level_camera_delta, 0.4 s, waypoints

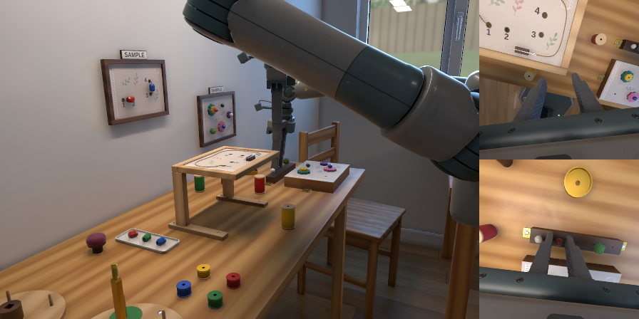R 120 330 1190, -10 99 5, 49 1 87, 25. L 93 167 907, 0 100 0, 11 0 99, 51. Base. Camera 380, -1 25 97, 100 3 0

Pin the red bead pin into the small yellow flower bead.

R500500500500500500475 L500500500500500500500 B500500500
